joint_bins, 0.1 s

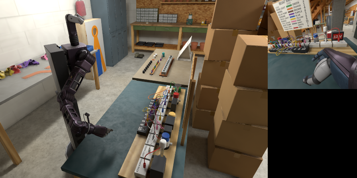R joints -49 13 82 73 111 -72 -26, 4 -529 94, 66 38 -64, 50 -87 0, 35, tips 13 7 104, 13 72 105, 6 37 63, -8 34 55, -18 33 50. Torso joints 740. Base. Camera -296 -1275 838, 49 71 -50, 82 -58 -2

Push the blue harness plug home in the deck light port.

done
